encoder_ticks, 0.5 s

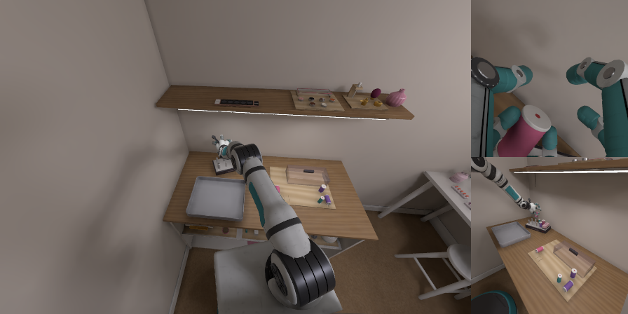R joints -9 78 58 27 -20 87, 938 96 992, 88 -2 -47, -17 -95 -27, 65, tips 0 -41 146, 39 -13 147, 24 33 147, -24 33 147, -39 -13 147. Torso joints 876. Base. Camera 23 173 1822, 67 -13 -73, -19 -98 0
1948,2938,2709,2354,1817,3041,65,0,-41,146,39,-13,147,24,33,147,-24,33,147,-39,-13,147,876,0,0,2048

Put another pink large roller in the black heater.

1951,2961,2684,2351,1820,3042,62,0,-41,147,39,-13,147,24,33,147,-25,26,145,-36,-7,145,876,0,0,2048
